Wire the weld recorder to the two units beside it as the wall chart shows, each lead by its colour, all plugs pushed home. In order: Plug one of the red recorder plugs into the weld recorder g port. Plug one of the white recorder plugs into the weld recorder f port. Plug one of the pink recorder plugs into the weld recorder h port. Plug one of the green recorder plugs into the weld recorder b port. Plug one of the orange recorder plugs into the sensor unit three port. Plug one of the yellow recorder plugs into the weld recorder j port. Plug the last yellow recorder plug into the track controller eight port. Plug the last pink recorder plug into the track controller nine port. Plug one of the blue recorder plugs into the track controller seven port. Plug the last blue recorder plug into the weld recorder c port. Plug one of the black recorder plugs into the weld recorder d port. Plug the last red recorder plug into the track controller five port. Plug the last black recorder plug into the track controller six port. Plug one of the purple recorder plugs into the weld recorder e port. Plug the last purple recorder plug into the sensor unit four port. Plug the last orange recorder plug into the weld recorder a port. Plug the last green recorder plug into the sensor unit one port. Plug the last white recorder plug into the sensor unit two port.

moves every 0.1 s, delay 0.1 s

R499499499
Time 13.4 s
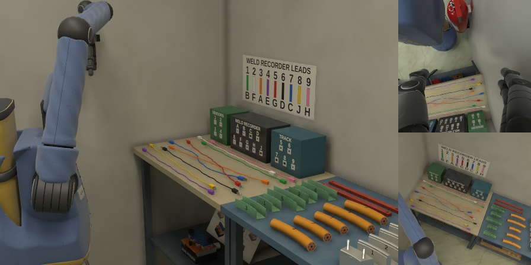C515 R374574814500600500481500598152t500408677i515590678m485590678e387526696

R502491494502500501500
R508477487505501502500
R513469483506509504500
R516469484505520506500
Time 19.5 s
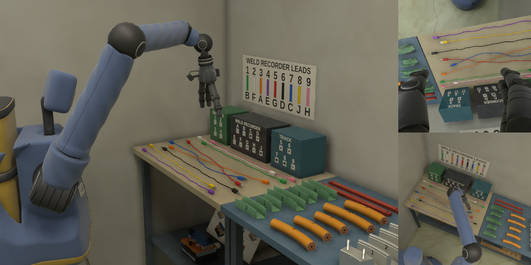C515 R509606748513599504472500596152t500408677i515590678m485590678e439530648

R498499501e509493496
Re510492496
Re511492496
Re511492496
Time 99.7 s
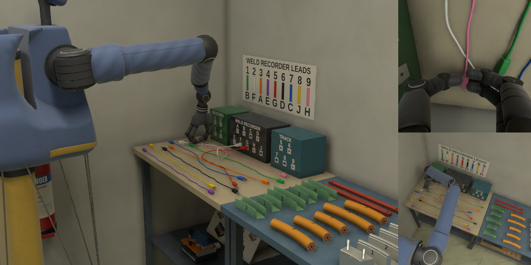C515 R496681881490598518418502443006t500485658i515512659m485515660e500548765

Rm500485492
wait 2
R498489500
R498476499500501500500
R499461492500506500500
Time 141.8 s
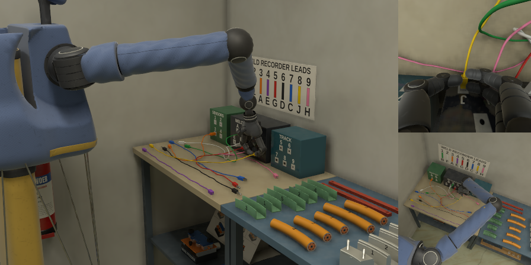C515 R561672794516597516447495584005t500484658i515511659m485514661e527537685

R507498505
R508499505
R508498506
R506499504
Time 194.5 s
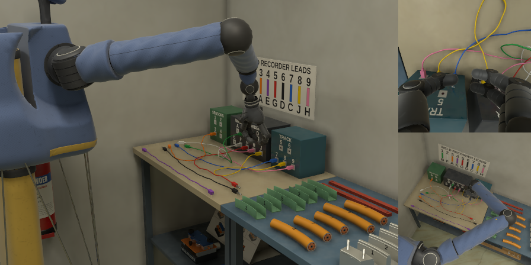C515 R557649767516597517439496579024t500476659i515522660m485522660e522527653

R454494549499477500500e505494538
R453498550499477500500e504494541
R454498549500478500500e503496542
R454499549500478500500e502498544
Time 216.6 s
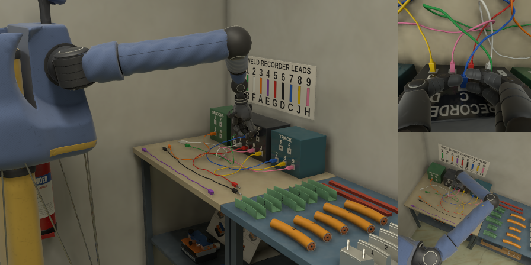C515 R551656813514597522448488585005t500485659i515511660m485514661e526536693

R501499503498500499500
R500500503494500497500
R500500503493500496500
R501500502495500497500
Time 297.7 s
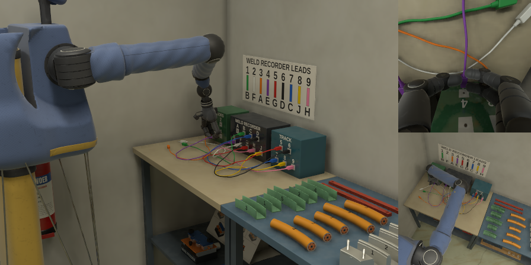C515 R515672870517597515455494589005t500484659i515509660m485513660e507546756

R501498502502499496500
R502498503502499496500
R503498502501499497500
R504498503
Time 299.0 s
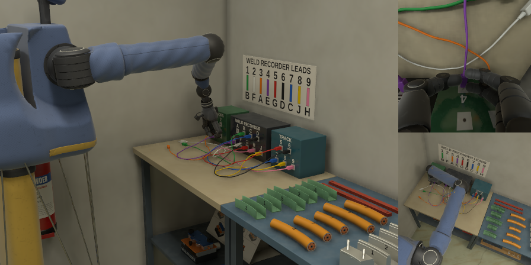C515 R517672871521596518453494588005t500484659i515509660m485513660e507546756

R505499502
R505498502
R505498503
R505499504
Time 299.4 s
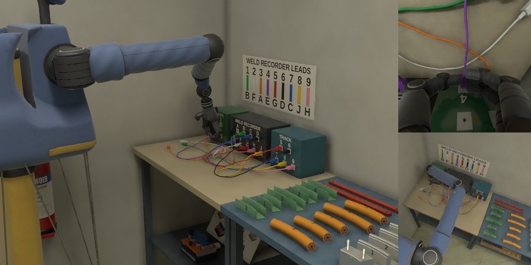C515 R517671871521596518453494588005t500484659i515509660m485513660e507547756

hold
R505499503
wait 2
R502499500
R499499499
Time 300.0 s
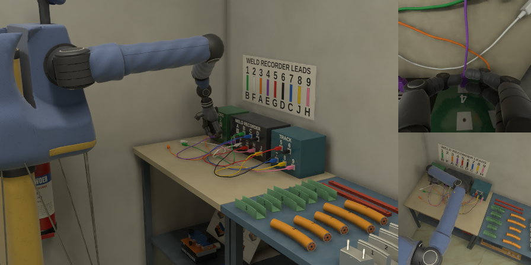C515 R517672872521596518454494588005t500484659i515509660m485513659e507547756

R495499497
R492499496e499498502
Re499497501
hold
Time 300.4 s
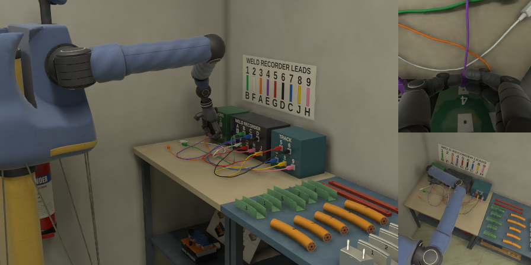C515 R516672871521596518454494588005t500484659i515509660m485513660e507546755

hold
hold
hold
hold
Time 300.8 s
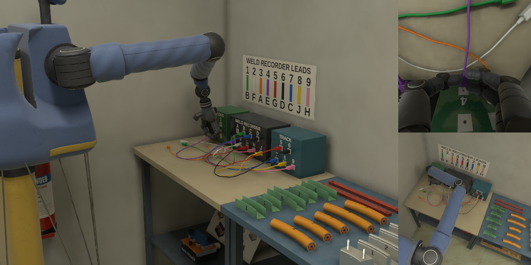C515 R515672870521596518453494588005t500484659i515509660m485513660e507545755

R498498499
hold
R499499499
hold
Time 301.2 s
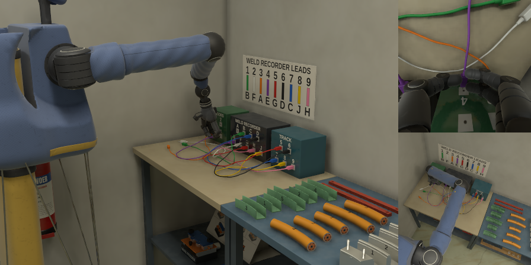C515 R515671870521596518453494588005t500484659i515509660m485513660e507545755

hold
hold
R501499504
R504500508
R506500508
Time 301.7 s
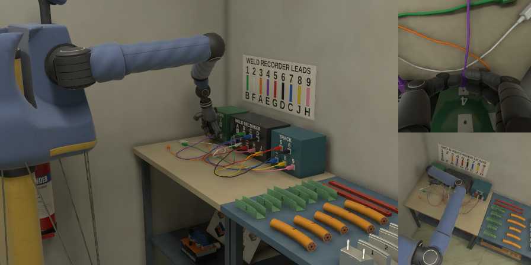C515 R516672871521596518453494588005t500484659i515509660m485513660e507545755

R506499506
R504498504500500499500
hold
hold
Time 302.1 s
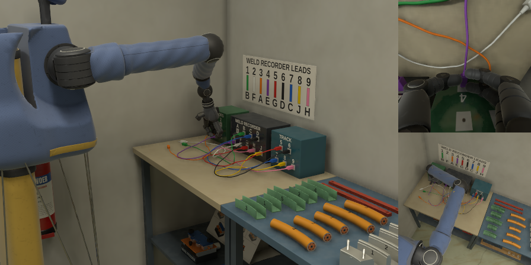C515 R518672873522596518454494588005t500484659i515509660m485513660e506546757

hold
R503499503
R506499505
R509498507
R511499508
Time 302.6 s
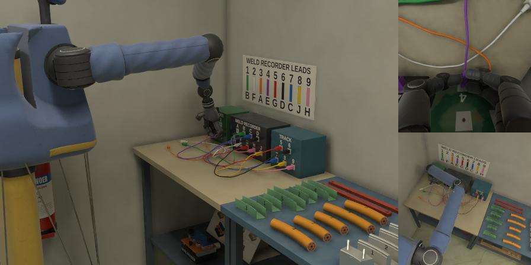C515 R519672873522596518454494588005t500483659i515509660m485513660e506547758

R510499507
hold
R506499505
R504499504
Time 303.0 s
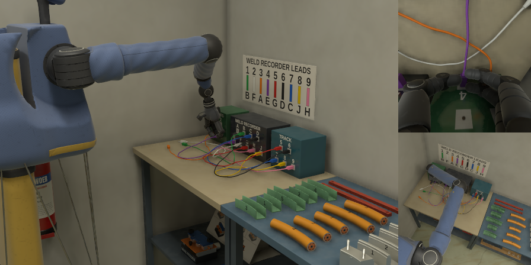C515 R520672873522596518453494588005t500483659i515509660m485512659e505547758

hold
hold
R507499506
R510499507
hold
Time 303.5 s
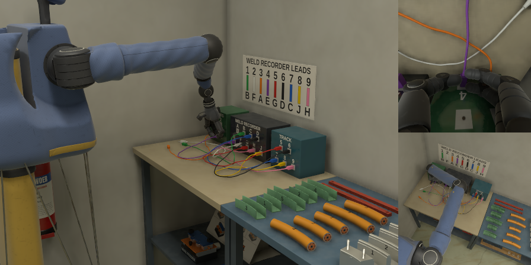C515 R520672873522596518453494588005t500483659i515509660m485512659e505547758

hold
R507499506
R505499504
R504499504
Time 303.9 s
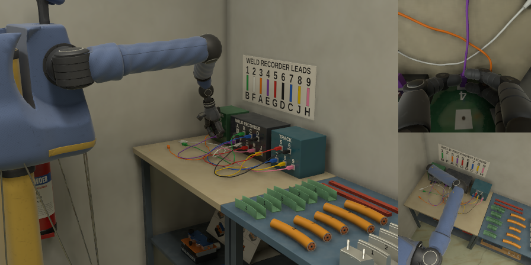C515 R520672873522596518453494588005t500483659i515509660m485512659e505548758

hold
hold
R502499503t500517490i500487493m500489494
R501499502t500508495i500498497m500497497
Rt500497499i500509500m500506500
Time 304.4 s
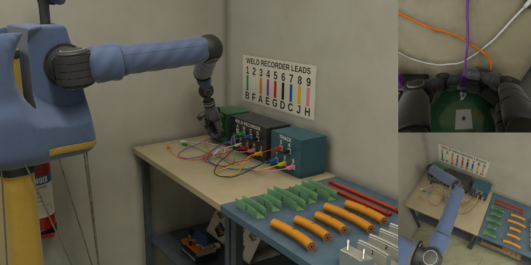C515 R520672873522596518453494588005t500483659i515509660m485512659e506547758

R500499502t500493501i500513501m500510501
Rt500492501i500514502m500511502
Rt500494501m500511503
Rt500498499i500508501m500509502
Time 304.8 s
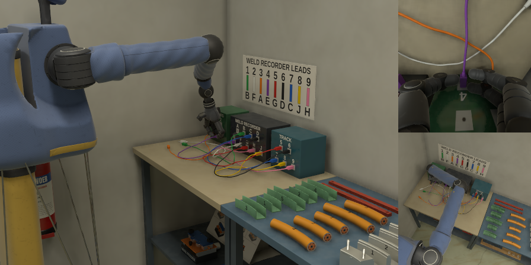C515 R520672873522596518453494588018t500477659i515518659m485518659e506547758

R499496502499500500500t500501499i500507501m500507502
R496491499497498501500m500506502
R493485496494495501500
R491481494493494501500i500499500m500500501
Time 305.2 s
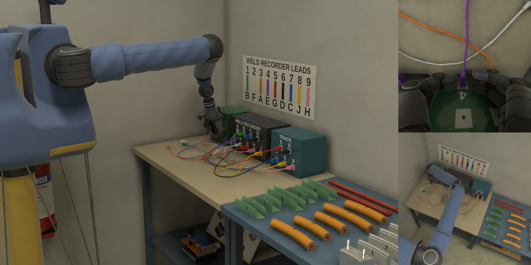C515 R520671873521596517452495587027t500476658i515525660m485526660e506546758

R490482493493494501500i500496500m500496499e491485511
R494488495495496501500
Rm500496499
hold
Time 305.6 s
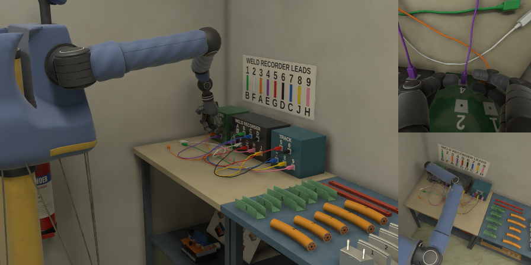C515 R517665871519598510445502583025t500476658i515523660m485524660e503540760

Rm500499500
R497498500
R490497496
R482495491
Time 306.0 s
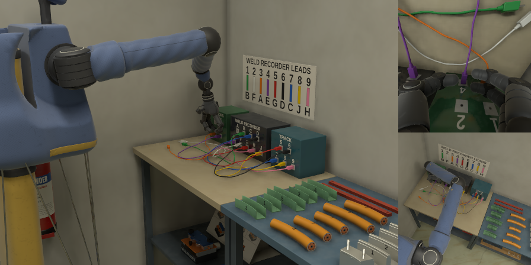C515 R517665871518598510445502583023t500477658i515522660m485522660e503540761

R476485487
R472476486
R468474487500495500500
R463480489499489500500e501483493
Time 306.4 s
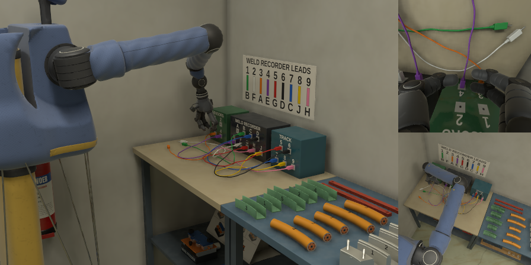C515 R508660866519598510445502583023t500477658i515522660m485522660e505536757

R465489491499482500500e501487494
R467499494499477501500e502493494
R468505495500474501500e503497494
R467507496500473500500
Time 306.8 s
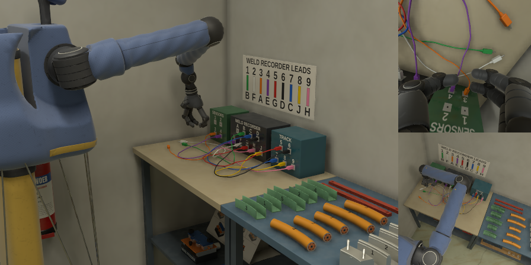C515 R494655862516598514427502568023t500477658i515522660m485522660e506529753

R465508495500473500500
R465508495500473501500
R465508495500473501500
R466509496500474501500e499501502
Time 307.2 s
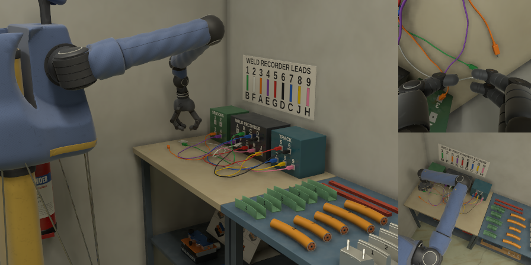C515 R480659860509598518406502535023t500477658i515522660m485522660e506528752

R466510496500473501500e498499503
R468510496501474500500
R471513496501479500500
R475516497500485501500
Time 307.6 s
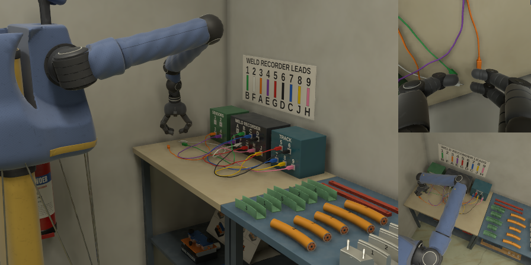C515 R467663858502598521400502497023t500477658i515522660m485522660e505528754

R481518498500492501500
R487517499500497500500
R492511499
hold
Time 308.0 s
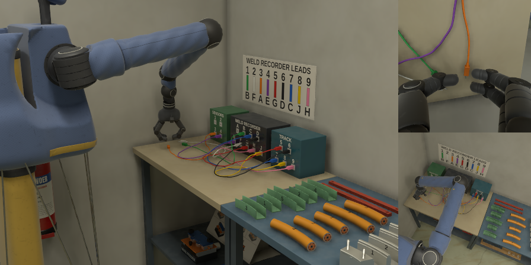C515 R459671857498598520402502483023t500477658i515522660m485522660e505532756

hold
hold
R499506501500498500500
R499513501500496500500
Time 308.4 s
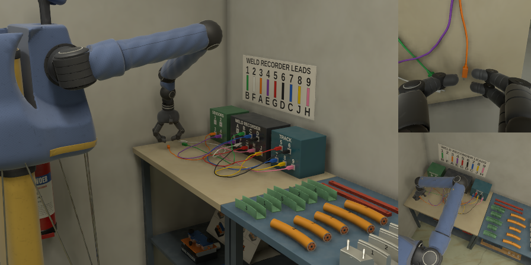C515 R458672857498598521402502483023t500477658i515522660m485522660e505533757

R499516500e500511503
R499514500500498500500e501509501
R499512500e501510501
R499510500e501511501
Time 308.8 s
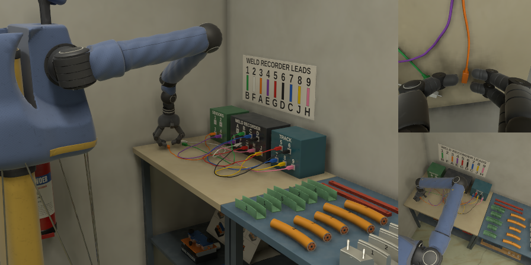C515 R458678857497598520402502479023t500477658i515522660m485522660e504537758

R499506500e501507500
Re500504501
R499499500
Rt500504500i500496500m500496500
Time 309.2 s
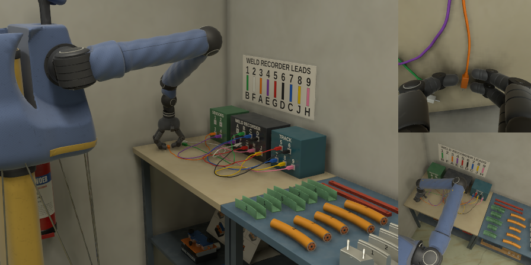C515 R458681857497598520402501478023t500477658i515522660m485522660e504539758

Ri500495500m500495500
Rt500504500i500495500m500495500
Rt500503500i500495500m500495500
Rt500503500i500495500m500495500
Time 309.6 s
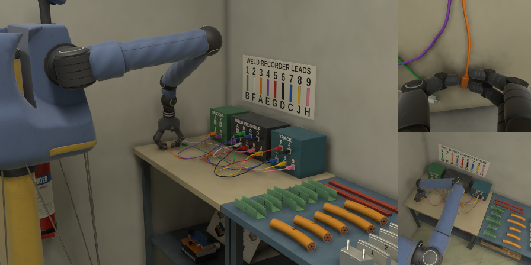C515 R458681857497598520402502478015t500480658i515518660m485518660e504539758

Rt500503500i500495500m500495500
Rt500504500i500495500m500495500
Rt500499500i500495500m500500499
Rt500503498i500497498m500496498
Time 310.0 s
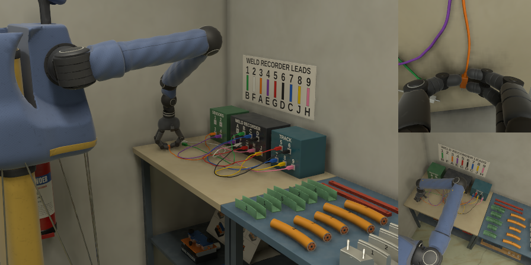C515 R458681857497598520402502478008t500483659i515513661m485514661e504539758

Rt500510494i500492495m500491495
Rt500517490i500488492m500486493
Rt500517490i500487493m500485493
Rm500485492
